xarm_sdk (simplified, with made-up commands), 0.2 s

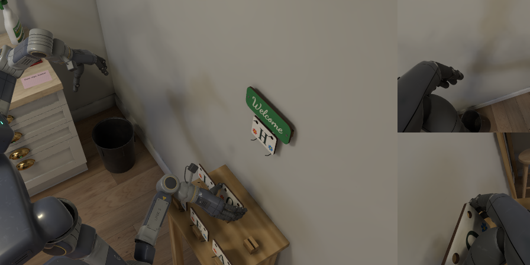R 612 -360 118, 86 -17 -48, -19 -98 0, 96, tips 15 -11 122, 21 111 121, 4 110 123, -13 110 120, -28 105 101. L 454 158 425, 0 0 -100, -100 0 0, 96, tips 15 12 123, 21 -106 124, 4 -106 125, -13 -107 122, -28 -104 102. Base. Camera -23 -852 1428, 44 46 -77, 72 -70 0
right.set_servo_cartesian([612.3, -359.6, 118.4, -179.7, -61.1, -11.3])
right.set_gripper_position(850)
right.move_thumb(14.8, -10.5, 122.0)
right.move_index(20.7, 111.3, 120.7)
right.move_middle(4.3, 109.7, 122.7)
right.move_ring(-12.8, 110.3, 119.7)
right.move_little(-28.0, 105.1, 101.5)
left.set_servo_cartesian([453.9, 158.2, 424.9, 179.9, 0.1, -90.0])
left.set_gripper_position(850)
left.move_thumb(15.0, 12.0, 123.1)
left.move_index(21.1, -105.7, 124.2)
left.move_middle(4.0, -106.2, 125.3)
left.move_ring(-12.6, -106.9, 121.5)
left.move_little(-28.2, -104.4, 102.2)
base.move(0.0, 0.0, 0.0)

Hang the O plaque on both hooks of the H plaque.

right.set_servo_cartesian([617.0, -360.4, 158.6, -179.5, -60.8, -11.4])
right.set_gripper_position(811)
right.move_thumb(14.3, -3.3, 123.1)
right.move_index(20.9, 102.9, 123.5)
right.move_middle(4.3, 108.0, 122.6)
right.move_ring(-12.9, 107.4, 120.6)
right.move_little(-28.1, 105.7, 101.3)
left.set_servo_cartesian([453.8, 158.3, 424.9, 179.9, 0.0, -90.0])
base.move(0.1, 0.0, 0.0)
